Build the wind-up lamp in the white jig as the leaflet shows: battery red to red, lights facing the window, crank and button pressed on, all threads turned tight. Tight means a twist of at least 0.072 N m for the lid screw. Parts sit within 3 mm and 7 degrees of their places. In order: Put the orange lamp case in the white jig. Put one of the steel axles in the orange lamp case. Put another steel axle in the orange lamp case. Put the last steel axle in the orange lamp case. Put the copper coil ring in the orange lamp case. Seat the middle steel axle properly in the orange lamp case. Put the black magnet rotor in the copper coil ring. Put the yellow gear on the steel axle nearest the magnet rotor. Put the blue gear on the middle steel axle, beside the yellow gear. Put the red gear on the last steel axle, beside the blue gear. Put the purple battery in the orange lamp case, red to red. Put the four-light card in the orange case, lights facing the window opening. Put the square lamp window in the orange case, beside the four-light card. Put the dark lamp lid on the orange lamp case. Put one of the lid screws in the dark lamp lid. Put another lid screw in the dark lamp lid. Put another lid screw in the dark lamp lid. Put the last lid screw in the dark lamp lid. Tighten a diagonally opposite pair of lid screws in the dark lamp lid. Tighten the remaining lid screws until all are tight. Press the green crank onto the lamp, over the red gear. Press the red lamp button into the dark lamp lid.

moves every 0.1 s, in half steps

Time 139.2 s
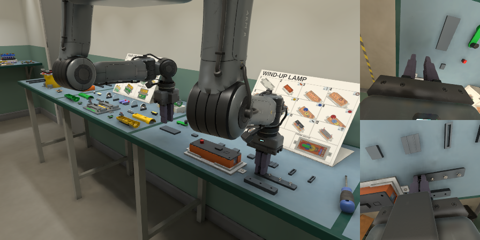C520 R564608432500600500569501428008e514532359 L487591501500600500571500570023e422531441

R500490500
R498474501
R487448514
R472428529
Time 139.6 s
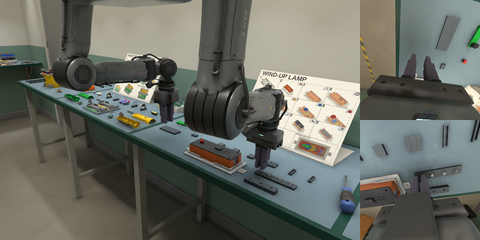C520 R563602433500600501569501428008e513532359 L487591501500600500571500570023e422531441

R451440552
R434464567
R430484572
R428496573
